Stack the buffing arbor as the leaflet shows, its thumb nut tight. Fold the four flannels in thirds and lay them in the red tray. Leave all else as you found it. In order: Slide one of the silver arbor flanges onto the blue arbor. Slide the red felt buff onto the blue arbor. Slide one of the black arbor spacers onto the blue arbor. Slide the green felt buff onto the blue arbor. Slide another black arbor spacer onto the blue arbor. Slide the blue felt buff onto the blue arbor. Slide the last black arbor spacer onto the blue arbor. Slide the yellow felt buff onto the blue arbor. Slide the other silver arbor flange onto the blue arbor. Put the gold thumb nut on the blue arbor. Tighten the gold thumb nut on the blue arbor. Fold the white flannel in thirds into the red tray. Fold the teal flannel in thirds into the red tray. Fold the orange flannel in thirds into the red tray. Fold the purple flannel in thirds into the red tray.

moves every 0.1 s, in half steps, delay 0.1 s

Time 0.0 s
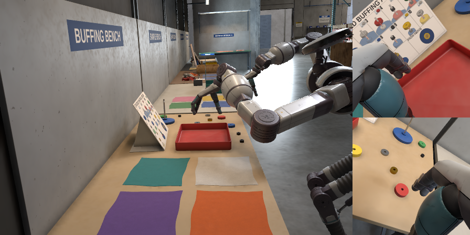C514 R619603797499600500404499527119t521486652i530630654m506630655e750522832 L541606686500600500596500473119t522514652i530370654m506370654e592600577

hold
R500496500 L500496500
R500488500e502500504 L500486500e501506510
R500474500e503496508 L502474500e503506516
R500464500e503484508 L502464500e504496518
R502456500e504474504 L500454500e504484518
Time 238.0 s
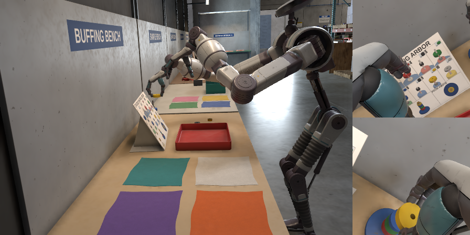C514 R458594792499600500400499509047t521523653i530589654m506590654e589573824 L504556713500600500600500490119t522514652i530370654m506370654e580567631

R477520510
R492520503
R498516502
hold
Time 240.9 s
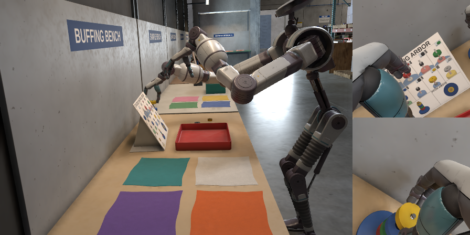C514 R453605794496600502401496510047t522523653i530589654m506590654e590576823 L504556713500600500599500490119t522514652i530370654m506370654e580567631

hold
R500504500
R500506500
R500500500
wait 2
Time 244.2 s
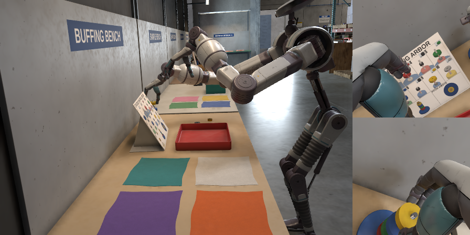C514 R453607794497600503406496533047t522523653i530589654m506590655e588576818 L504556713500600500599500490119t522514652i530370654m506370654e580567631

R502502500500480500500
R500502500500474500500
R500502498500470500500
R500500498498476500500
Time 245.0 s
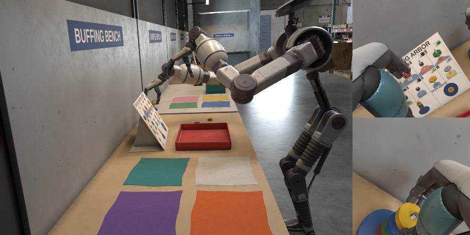C514 R453607794496600502401496510047t522523653i530589654m506590655e590577821 L504556713500600500599500490119t522514652i530370654m506370654e580567631

R500506500
R500510500
R500514500
R500512500
R500512500
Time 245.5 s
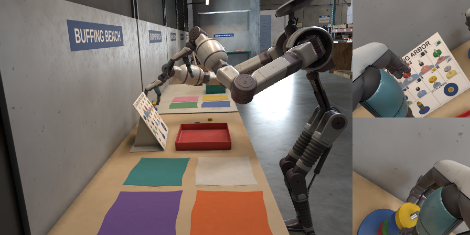C514 R453609794496600502401496510047t522523653i530589654m506590655e590578821 L504556713500600500599500490119t522514652i530370654m506370654e580567631

R500510500
Rt502514498i499492499m500494498
hold
hold
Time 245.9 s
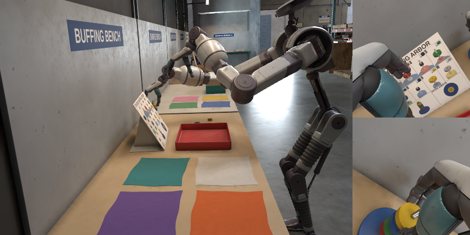C514 R453611794496600502401496510047t522523653i530589654m506590654e590578821 L504556713500600500599500490119t522514652i530370654m506370654e580567631

Rt501512498i500493499m500496499
Rt500505500i500497500m500498500
Rt499500500i500501500m500501500
Rt500499500
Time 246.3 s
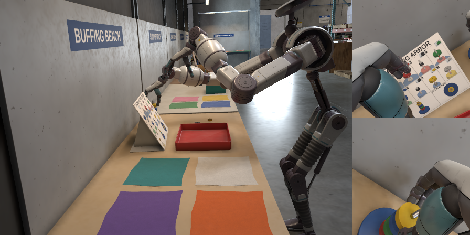C514 R453611794496600502401496510049t522521654i530591655m506591655e590578821 L504556713500600500599500490119t522514652i530370654m506370654e580567631

Ri500501500m500501500
Rt500499500
Rt500498500i500502500m500502500
Rt500495500i500507500m500507500
Rt499491500i500511500m500510500
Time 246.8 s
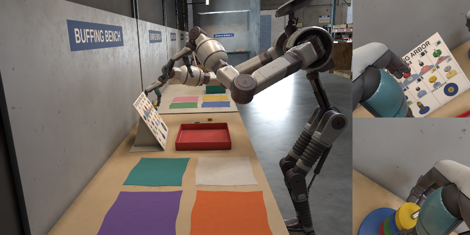C514 R453611794496600502401496510052t522520653i530592655m506592655e590578821 L504556713500600500599500490119t522514652i530370654m506370654e580568631

Rt499494500i500508500
Rt499498500
Rt500501500
R500498500
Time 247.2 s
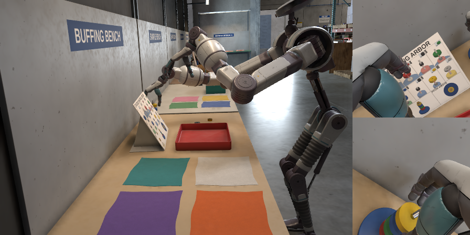C514 R453611794496600502401496510069t521513653i530602655m506602655e590579821 L504556713500600500599500490119t522514652i530370654m506370654e580567631

R500478500t500497500i500504500m500504500
R500452500t500493500i500508500m500507500
R500434500t500490500i500510500m500510500
R500434500t500489500i500511500m500511500
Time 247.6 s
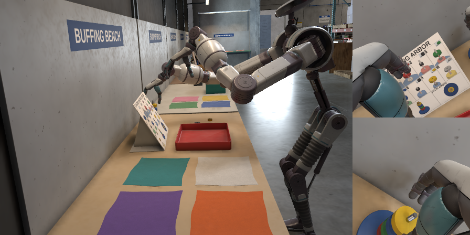C514 R453603794496600502401496510082t521507654i530610655m506609655e589576822 L504556713500600500599500490119t522514652i530370654m506370654e580567631

R500456500t500490500i500509500m500509500
hold
hold
hold
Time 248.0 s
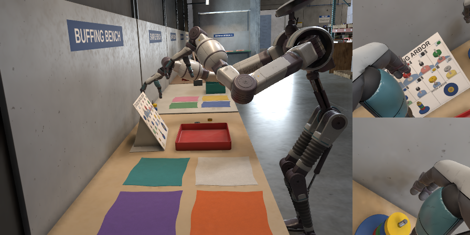C514 R454597794496600502401496510100t521498654i530618655m506618655e588573822 L505556713500600500599500490119t522514652i530370654m506370654e580567631

hold
R502498500i499501500m500496499
Rt500497500i497505500m500473493
Rt500492499i494508499m501451473
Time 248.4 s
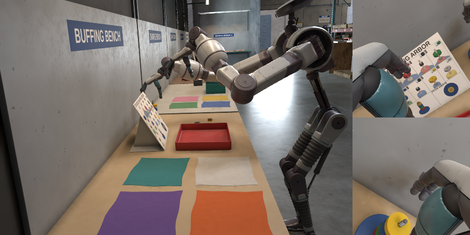C514 R454597794496600502401496510100t521497654i529619655m506615654e588573822 L504556713500600500599500490119t522514652i530370654m506370654e580567631

Rt500490499i493508498m502446449
Ri495505498m502467454
Rt500496499m502488469
Rm501497488
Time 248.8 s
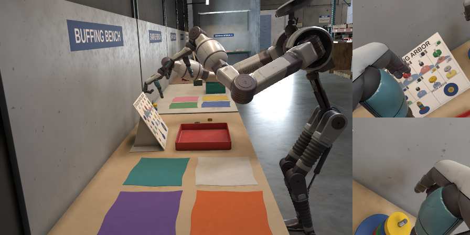C514 R454597794496600502401496510084t521487652i522628653m508555599e588573822 L504556713500600500599500490119t522514652i530370654m506370654e580567631

Rm500499494
hold
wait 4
R510500499t500507502i499498501
R522500496t500511501i499495501
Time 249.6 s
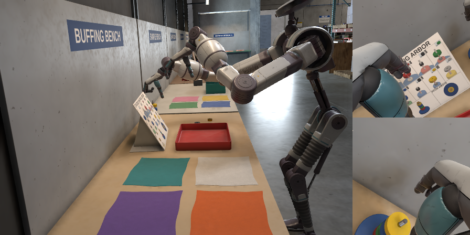C514 R454597794496600502401496510085t521486652i522628653m508554593e588573822 L504556713500600500599500490119t522514652i530370654m506370654e580567631

R541500493t500513501i500492501
R553498490t500511500i500491500e529528535
R565500489t500510500i500490500
R573498488t500510500i500490500
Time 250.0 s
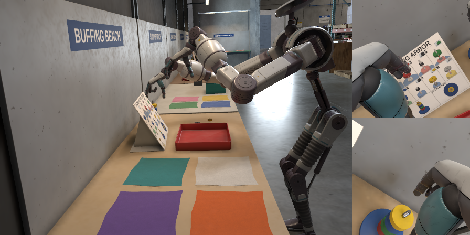C514 R463597793496600502401496510064t521502653i521617654m508554593e594580829 L504556713500600500599500490119t522514652i530370654m506370654e580567631

R577500486498500498500t500510498i500490500
R577500486t501510493i500489496
R575504488498500496500t502511485i501489490
R575510486t502510482i502490485
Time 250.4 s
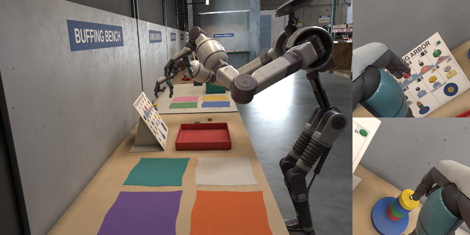C514 R476596790496600502401495510046t522514651i521604654m508554593e601586834 L504556713500600500599500490119t522514652i530370654m506370654e580567631

R575516488t501505490i501497492
R575524488t501502494i502497492e542530530
R571532490t501502498i500500502m500500499
R569538490498500496500t500505498i500497502m500500497
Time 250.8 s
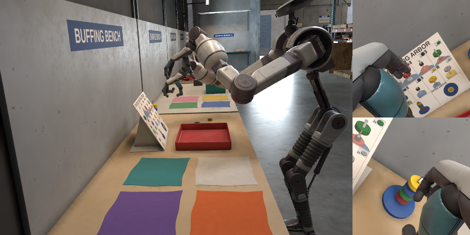C514 R494600787496600501401496510031t524523634i524594639m508554593e612595842 L504556713500600500599500490119t522514652i530370654m506370654e580567631

R567544490t500500499i501498496m501500500
R563546491t500500502i501497497m501500500
R561548491t500503502i501496498m500500497
R561548493t500499500i500501498m500500501
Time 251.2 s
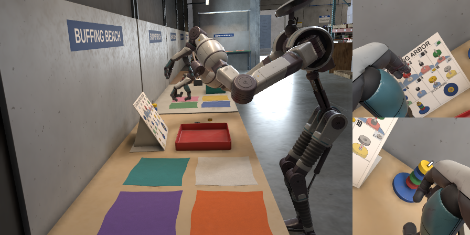C514 R506608786497600501401497510028t524525633i525592637m509554592e620601844 L504556713500600500599500490119t522514652i530370654m506370654e580567631

R559550491498498498500t500499500i500501499m500500501
R557554493t500502499i500498499m500500499
R553558494t500498499i500501499m500500501e547524518
R551560494500500498500t500498499e547522516
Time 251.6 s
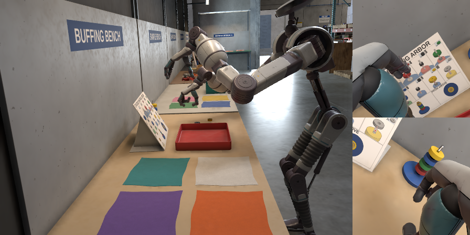C514 R518618784498600500400498509027t524526634i525591637m509554592e630607848 L504556713500600500599500490119t522514652i530370654m506370654e580567631

R543564494e545522510
R535566493498500498500
R528566496
R520558498
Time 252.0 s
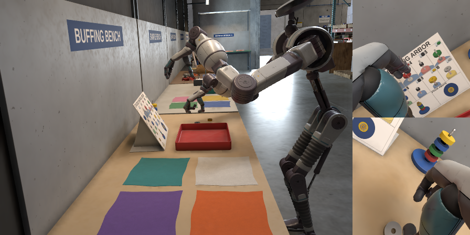C514 R528633783499600500400499510029t524524633i525592635m509554593e642613850 L504556713500600500599500490119t522514652i530370654m506370654e580568631

R512544499
R506532499
R502518500
hold
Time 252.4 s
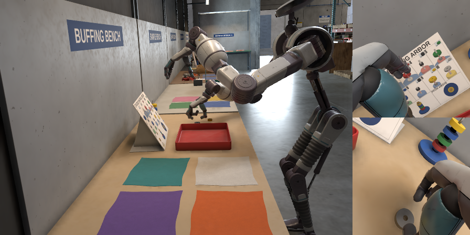C514 R530642782499600500400499510029t524524633i525592635m509554593e646615850 L504556713500600500599500490119t522514652i530370654m506370654e580567631

R500500500
hold
hold
R500504500
R500508500
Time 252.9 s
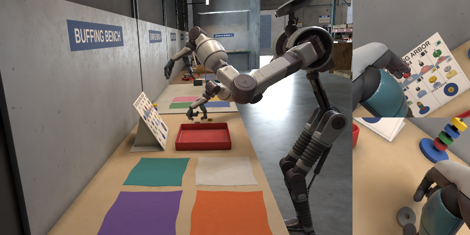C514 R530642782499600500400499510029t524524633i525592635m509554593e646615850 L504556713500600500599500490119t522514652i530370654m506370654e580567631

R500510500
R498510500
R498510500
R500512500
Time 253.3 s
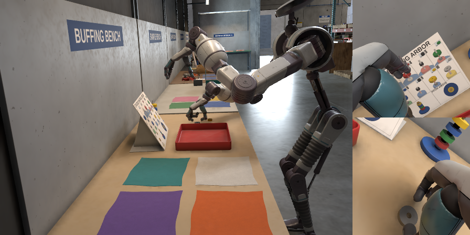C514 R530644782499600500400499510029t524524633i525592635m509554593e646616850 L504556713500600500599500490119t522514652i530370654m506370654e580567631

R500510500
R500510500
R500508500
R500508498
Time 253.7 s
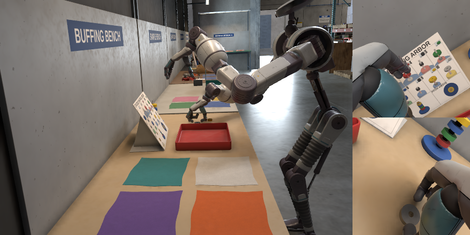C514 R530647782499600500400499510029t524524633i525592635m509554593e647617849 L504556713500600500599500490119t522514652i530370654m506370654e580567631

R500506498
R500506500
R500506500
R502506500
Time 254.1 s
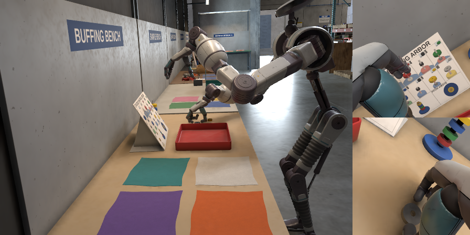C514 R530648782499600500400499510029t524524633i525592635m509554593e647617849 L504556713500600500599500490119t522514652i530370654m506370654e580567631

R502506500
R500506500
R500506500
R500500500
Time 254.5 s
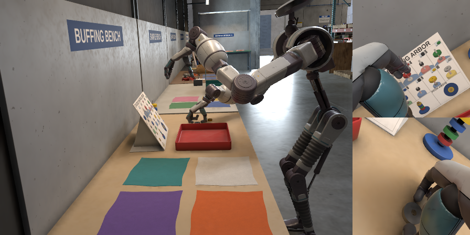C514 R530648782499600500400499510029t524524633i525592635m509554593e648617849 L505556713500600500599500490119t522514652i530370654m506370654e580567631

hold
hold
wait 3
R500498500i499501500
R500498500500500498500t500501500i500498500
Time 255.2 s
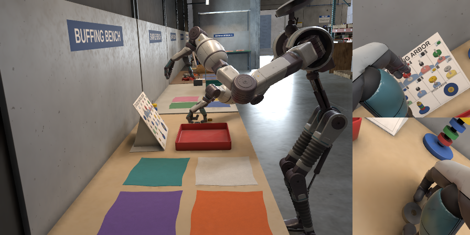C514 R530648782499600500400499510029t524524633i524592635m509554593e648617849 L504556713500600500599500490119t522514652i530370654m506370654e580567631

Rt500504500i500495500
Rt500504500i501495500
Rt500505500i501495500
Rt500504500i501495500
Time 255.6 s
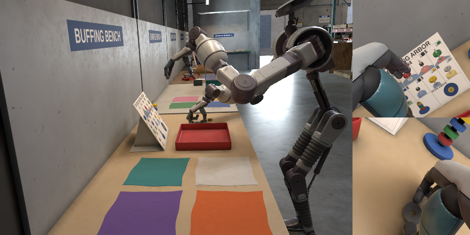C514 R530648782500600500400500510022t524528633i525587635m509554593e647617849 L504556713500600500599500490119t522514652i530370654m506370654e580567631

Ri500495500
Rt500498500i500499500
Rt500502499i500497499m500500498
Rt501506498i501494497m500499496
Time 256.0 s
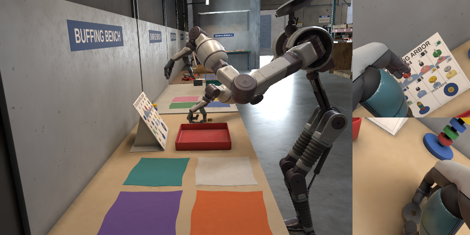C514 R530648782500600500400500510021t524528633i525584635m509554593e647617849 L504556713500600500599500490119t522514652i530370654m506370654e580567631

Rt501509497i502492496
Rm500500496
Rt500509498i501490497m500500496
R500500500i501490497m500500496
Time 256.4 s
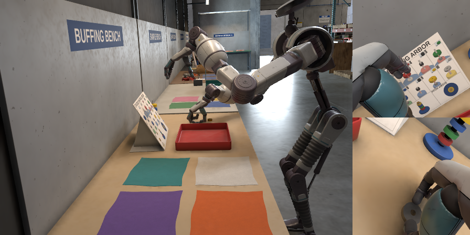C514 R530648782500600500400500510018t525531633i526584635m509554588e647617849 L504556713500600500599500490119t522514652i530370654m506370654e580567631

Rm500500496
R500498500m500500496
R500496500
R500492500t500509497m500500497
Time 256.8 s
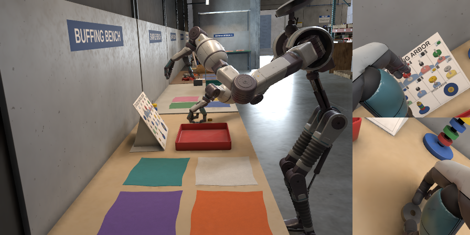C514 R530647782500600500400500510018t525531634i525583635m509554582e647617849 L504556713500600500599500490119t522514652i530370654m506370654e580567631

R500488500
R500486502m500501498
R506486504
R515486509m500502498
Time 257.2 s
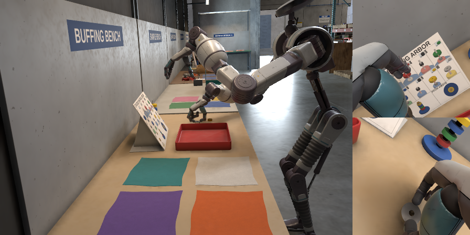C514 R530645782500600500400500510017t524531634i526583635m509554580e647617849 L504556713500600500599500490119t522514652i530370654m506370654e580567631

R527486516
R536488525
R546492530
R553496533
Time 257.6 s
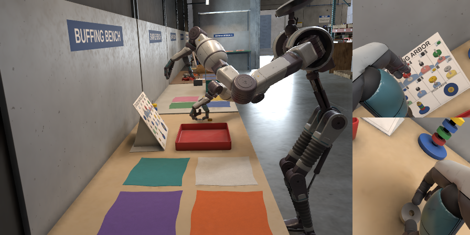C514 R538643787500600500400500510018t524531634i526583635m509556578e653615855 L504556713500600500599500490119t522514652i530370654m506370654e580567631

R557500537
R555500537
R549500532e547480542
R544500528
